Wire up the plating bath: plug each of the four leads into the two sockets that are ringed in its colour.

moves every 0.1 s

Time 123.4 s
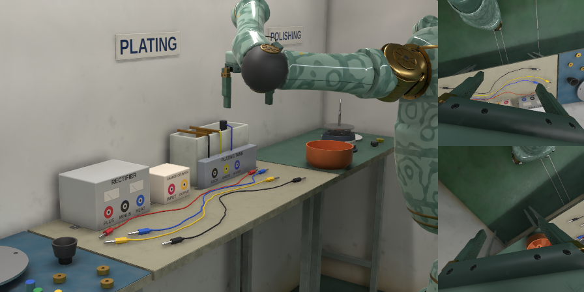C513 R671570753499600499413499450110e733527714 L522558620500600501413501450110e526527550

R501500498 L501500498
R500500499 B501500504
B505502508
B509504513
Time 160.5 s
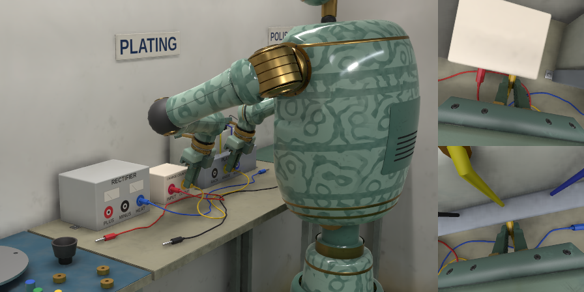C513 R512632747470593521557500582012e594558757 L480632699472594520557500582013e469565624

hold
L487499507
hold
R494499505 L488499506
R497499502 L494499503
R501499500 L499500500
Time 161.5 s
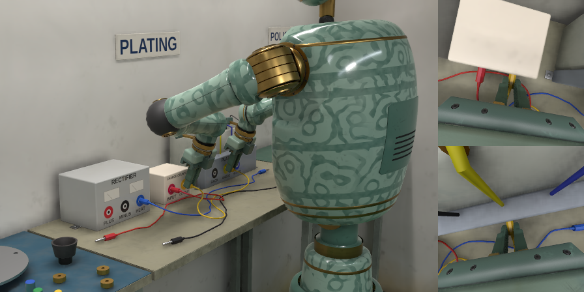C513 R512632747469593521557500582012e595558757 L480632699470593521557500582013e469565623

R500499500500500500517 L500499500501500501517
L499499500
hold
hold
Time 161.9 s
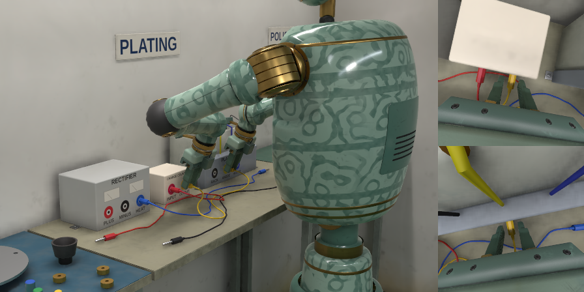C513 R512632747469593521557500582029e595558757 L480632699469593522557500582030e469565623

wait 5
L501499500
hold
hold
hold
R502495499500502500500 L503493498500496500500
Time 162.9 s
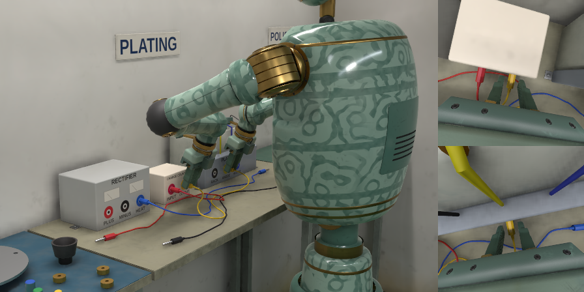C513 R513632747469593521557500582029e595558757 L480632699469593522557500582030e469565623

R504491498500505500500 L505486495500492500500
R506485497499508500500 L504477487500487499500
R509480497498512499500 L499473478500482498500
R513479501497517499500 L488478466500480498500
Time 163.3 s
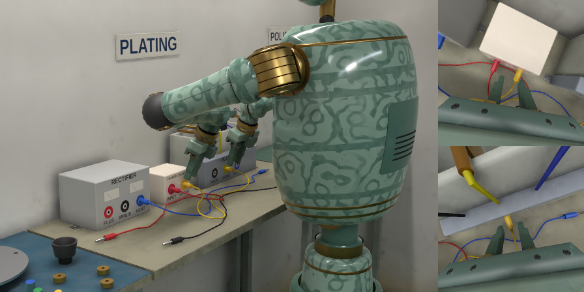C513 R516625746473593524569502573029e596555758 L481622692467593515538498593030e467561622

R516482506496521499500 L478487457500480498500
R517486511496523499500 L472493452500480498500
R517490514496523500500 L471494452500480498500
R517493516496523500500 L471495452500480499500
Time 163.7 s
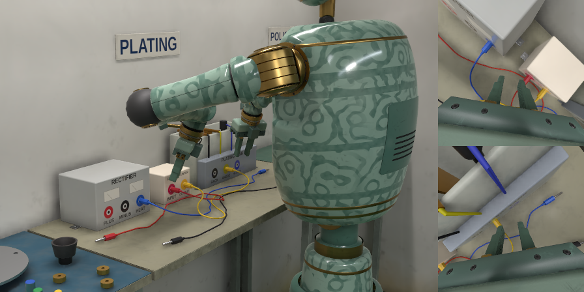C513 R523620751482595525589505546029e600552760 L470619673467594506510497599030e459556607

R517495517496523500500 L471496452500480499500
R518497517496523501500e511492502 L471498451501480498500
R518499517497523501500e512493502 L471500451501480498500
R518501517497523502500e511496501 L472502451501481499500
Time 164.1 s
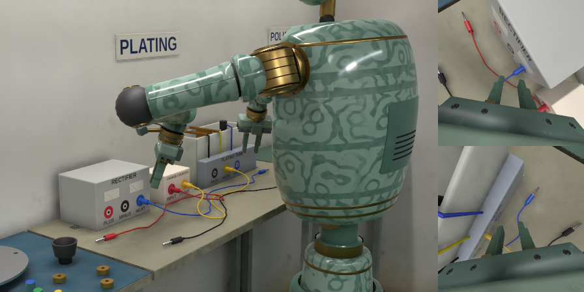C513 R530619759489596525599508512029e604549761 L457618652468595498480495598030e456553588

R517504517497522502500 L472504452501481499500
R517506516497522502500 L472506453501480499500
R518507516497523502500 L472507453501480499500
R517508516497523503500 L473508453501480499500
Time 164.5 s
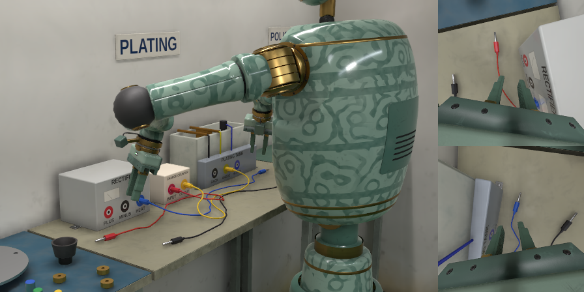C513 R538622766494597523597511478029e610548761 L445621632472595491453494588030e458550570

R517510516497522503500 L474509454501481499500
R515513514498519503500 L475510458501482500500
R512514512499516502500 L478511463501484500500
R507513507499510501500 L485513476501490500500
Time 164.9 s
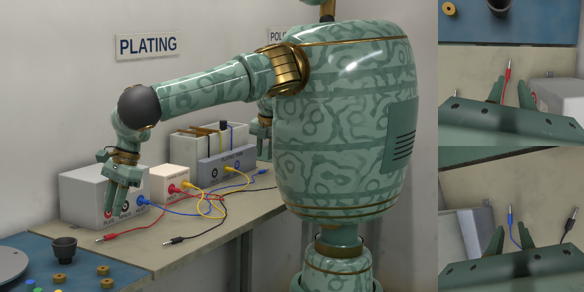C513 R543627772497598522587513452029e614550760 L435626615475596486432493573030e462548558

R502510503500504501500 L493515488500495500500
R500506501 L498510496
R500502500500500500500
hold
hold
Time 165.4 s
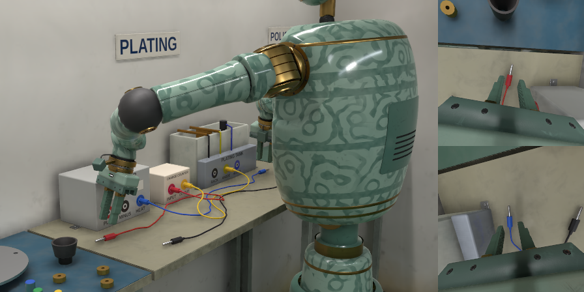C513 R544630772497598522586514451029e613551760 L434629613476596485430493571030e463549557

R499504501500500500496 L501502501499500500500
R497510502 L502507501498500501500
R496516503 L502513501497500501500
R496518504 L502516502496500501500
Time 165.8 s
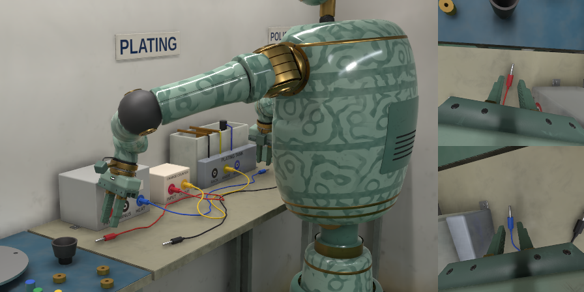C513 R542634773497598522586514451025e611553760 L434633614475595483430495572030e462551559

R497516502 L502517502497500501500
R498512501 L502516501
R499509500 L501512499
R500508500 L500508499500500500500
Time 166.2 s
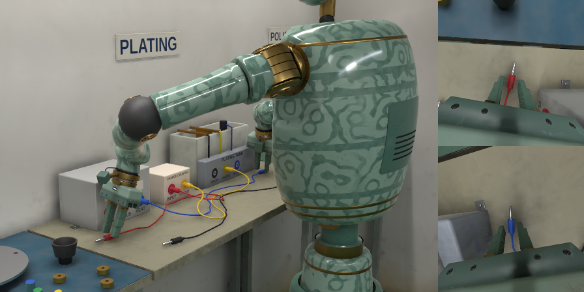C513 R541640774497598521586514451025e609556759 L435639614474595480430496572030e462555563

L500504500
R500501500
hold
hold
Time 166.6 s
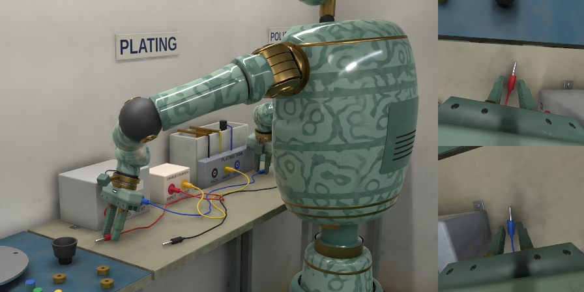C513 R541641774497598522586514451025e609556759 L435640614474595480430496572030e462555563

R500500500500500500474 L500499500500500500470
hold
hold
hold
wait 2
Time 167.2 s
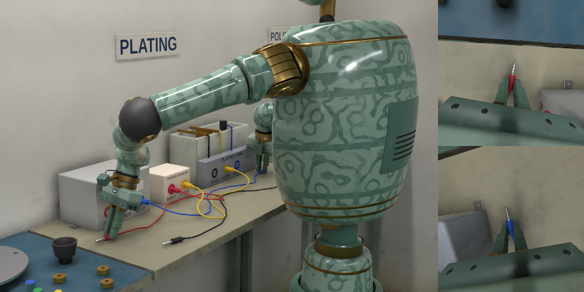C513 R541641774497598522586514451013e609556759 L435640614474595480430496572013e462555563

R503493498501497500500 L502494498500502500500
R506486496501493500500 L504487497500506500500
R508477492501488499500 L508478497500511500500
R507471488501482498500 L511472498499517499500
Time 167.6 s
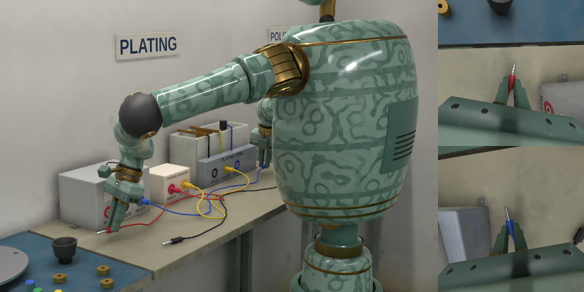C513 R543634771495597523592514463013e613554759 L437634614472595483440496580013e463553559

R502471485501476498500 L511472501499522499500
R497475484502473498500 L510474504499526499500
R494480483502472498500 L510479507499527499500
R492484483502471498500e502491502 L509483509499528500500
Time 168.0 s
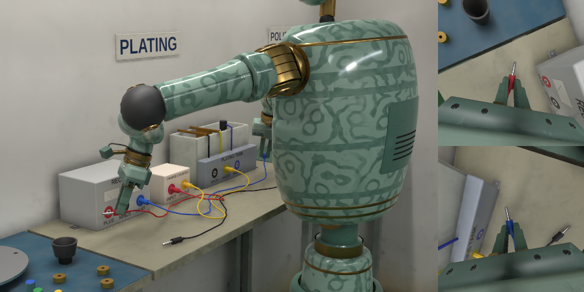C513 R542624764488597522599512503013e617549760 L442623616468595493474498597013e465547552

R493489483503471498500 L509488509500528500500
R493493483503471499500 L510493508500528499500
R494498483503471500500 L511500507499528499500e503494493
R495503483503471500500 L511505507499527500500
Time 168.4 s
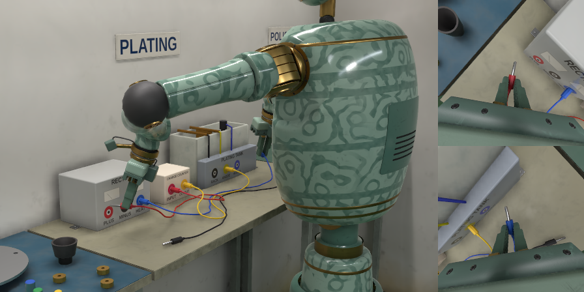C513 R539622757480596520589509545013e618548760 L446621619468595506516499599013e466545549

R494509483503471500500 L510509507499527500500
R493513485502472500500 L508513507499527500500
R491518491502474501500 L503519508500524500500
R490521497502479501500 L497522509500519500500
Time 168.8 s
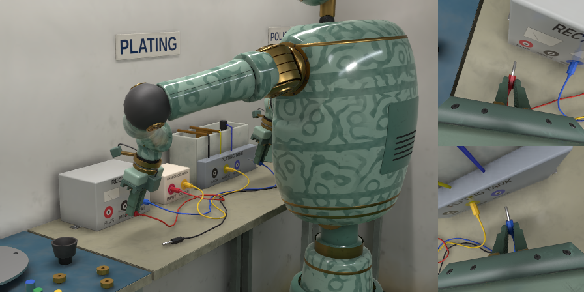C513 R536628752473595514564507577013e618550760 L448628623472595516550500586013e467546548

R489517502501487501500 L492517509500512500500
R489511505501494501500 L491510508500505500500
R493504504 L494504505
R498501502500499500500
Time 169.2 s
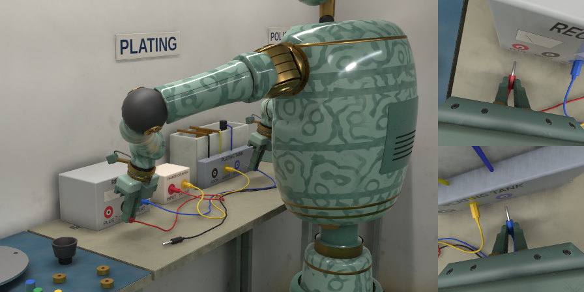C513 R532632754471595512557507582013e614553759 L445632625473595518557500582013e466549551

R500499500
R500499500500500500500
L500499500
R498499502498500497500 L496499504
R495499504495500493500 L492498508
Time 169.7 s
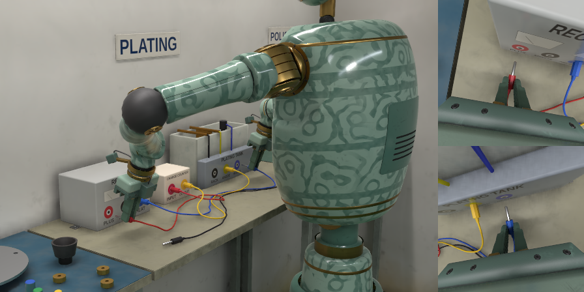C513 R532632754472595511557507582013e613553759 L445632626473595518557500582013e465549552

R493498506495500492500 L489498509
R492498505495500493500 L489498509500501500500
R492498505497500496500 L491498507
R493499505 L493499506
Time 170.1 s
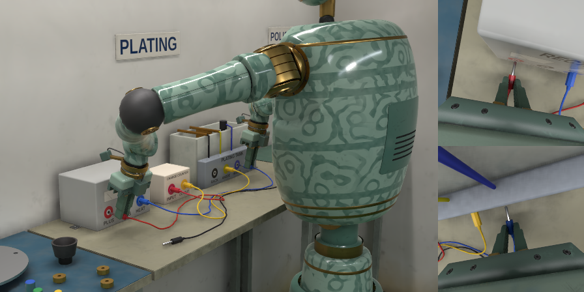C513 R528632756482598504557507582013e606552760 L440631630474595518557500582013e464550555

R492499505 L493499506
R491499506500500500500 L490500507
R489499507 L486500510
R488500508 L485501510
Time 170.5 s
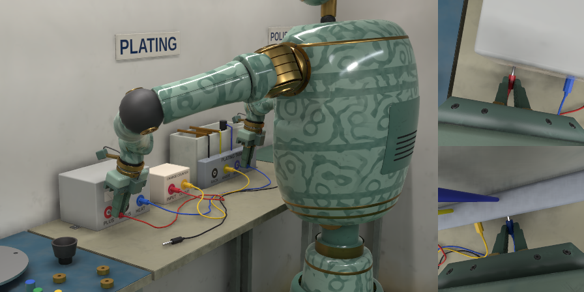C513 R525632759482598504557507582013e603553760 L437631632474595518557500582013e463550558

R489500508 L489500508
R488500509 L488500509
R486500510 L486501510
R487499509 L487501510
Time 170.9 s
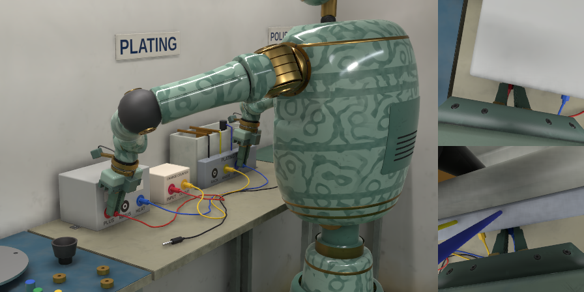C513 R522632760483599503557507582013e599553759 L434631634474595518557500582013e462551561

R487499509
R487499509
hold
hold
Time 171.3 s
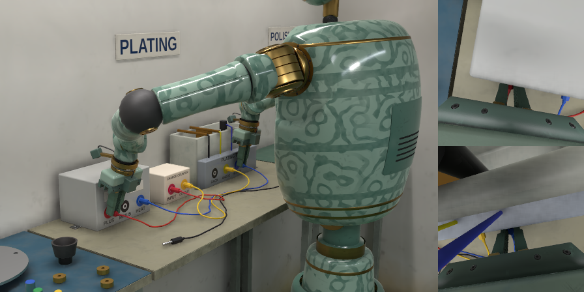C513 R522632760484599503557507582013e598554759 L434631634475595517557500582013e461551561

R494499504 L495500504
R500499500 L501499500
R502499499 L502499499
hold
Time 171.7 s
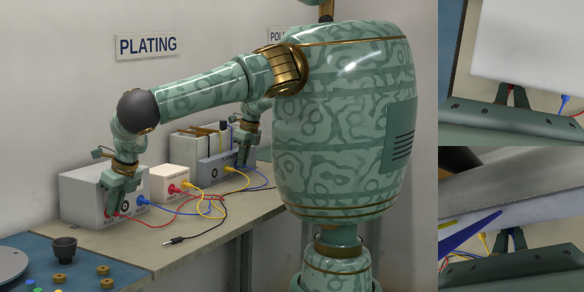C513 R522632760483598504557507582013e600553760 L434631634474595518557500582013e462551560

hold
R500499500501500501517 L500499500501500500518
hold
R500498500500500500500
